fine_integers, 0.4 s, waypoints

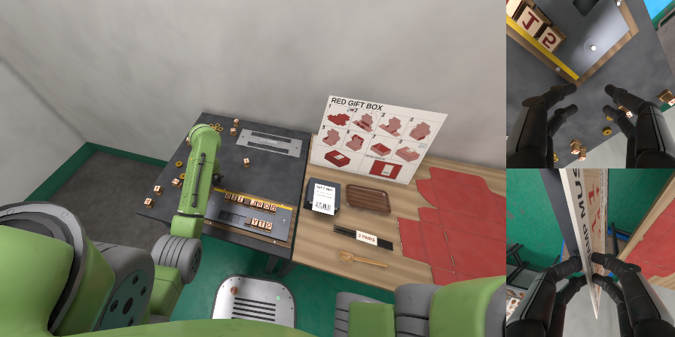R -18 -673 1117, -10 -36 -93, 98 14 -16, 0, tips 19 -7 146, 18 7 146, -18 7 146, -18 -6 146. L 461 244 900, 2 19 -98, -60 79 14, 41, tips 18 28 146, 18 -29 147, -18 -28 146, -18 28 146. Base. Head 8 55. Camera 102 7 1543, 57 8 -82, 14 -99 0
-1782,-67264,111666,18978,22424,-5135,0,1894,-659,14554,1842,725,14594,-1842,723,14599,-1842,-643,14586,46127,24374,90030,-9635,28890,2707,4067,1814,2817,14649,1842,-2850,14660,-1842,-2810,14642,-1842,2792,14632,0,0,0,1403,9588

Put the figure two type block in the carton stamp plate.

-1752,-67174,111883,18963,22455,-5297,54,1917,1836,12956,1742,-2780,12290,-1942,-2770,12397,-1942,3064,11784,48884,35723,89198,1353,31342,595,4081,1814,2835,14717,1842,-2869,14659,-1842,-2818,14638,-1842,2652,14572,0,1,2,1403,9587
